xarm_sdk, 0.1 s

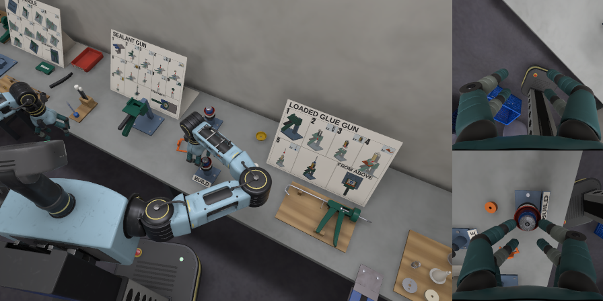R 415 -248 125, 0 0 -100, -95 32 0, 32, tips 19 -25 131, 19 24 131, -19 24 131, -19 -24 131. L 421 328 191, 0 0 -100, 34 -94 0, 59, tips 19 37 131, 19 -38 131, -19 -37 131, -19 37 131. Base. Camera -160 -485 1180, 50 12 -86, 15 -99 -5
right.set_servo_cartesian([415.1, -248.0, 124.7, -179.8, -0.1, -108.6])
right.set_gripper_position(246)
right.move_thumb(18.9, -24.5, 130.9)
right.move_index(18.6, 24.1, 131.0)
right.move_middle(-18.6, 23.7, 131.2)
right.move_ring(-18.6, -23.6, 131.2)
left.set_servo_cartesian([421.3, 327.8, 191.2, 179.9, 0.3, 20.0])
left.set_gripper_position(446)
left.move_thumb(18.5, 37.2, 130.8)
left.move_index(18.6, -37.6, 130.9)
left.move_middle(-18.6, -36.9, 130.8)
left.move_ring(-18.6, 37.0, 130.8)
base.move(0.0, 0.0, 0.0)

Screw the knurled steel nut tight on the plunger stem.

right.set_servo_cartesian([403.3, -247.7, 125.2, -180.0, 0.2, -72.1])
right.move_thumb(18.9, -24.4, 130.9)
right.move_index(18.6, 23.9, 131.1)
right.move_middle(-18.6, 22.8, 130.5)
right.move_ring(-18.6, -23.8, 131.2)
left.set_servo_cartesian([421.4, 327.8, 191.3, 179.8, 0.3, 20.0])
left.set_gripper_position(445)
left.move_thumb(18.5, 37.0, 130.8)
left.move_index(18.6, -37.5, 130.9)
left.move_middle(-18.6, -37.1, 130.8)
left.move_ring(-18.6, 37.2, 130.8)
base.move(0.1, 0.0, 0.0)
